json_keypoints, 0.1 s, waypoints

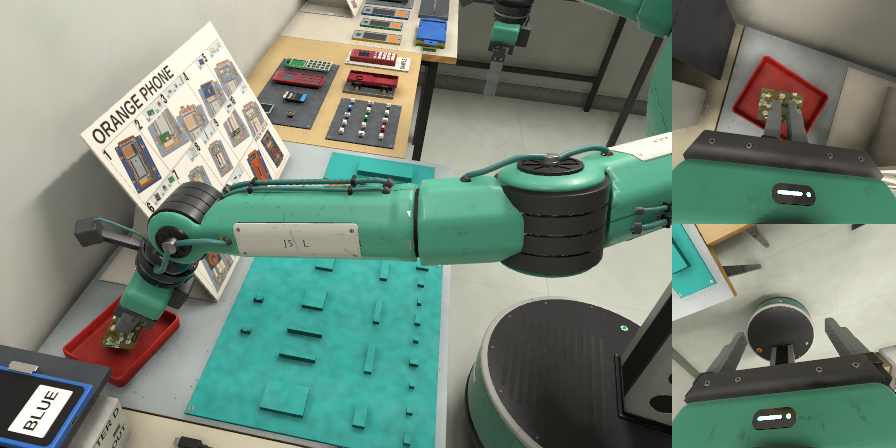R 440 -104 959, 0 0 -100, 0 -100 0, 110. L 807 640 849, 49 14 -86, 27 -96 0, 9. Base. Camera 423 982 1406, 23 -73 -64, -94 -34 6
{"right": {"points": [439.8, -104.1, 1078.8, 439.5, -39.4, 958.7, 439.5, -169.4, 959.0]}, "left": {"points": [748.6, 624.0, 952.7, 811.0, 626.7, 849.3, 803.2, 654.3, 849.2]}, "base": [0.0, 0.0, 0.000]}

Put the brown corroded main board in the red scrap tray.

{"right": {"points": [439.3, -104.4, 1078.9, 439.2, -39.6, 958.8, 439.2, -169.6, 959.0]}, "left": {"points": [746.9, 623.4, 945.4, 808.2, 630.2, 841.9, 802.7, 649.4, 841.9]}}
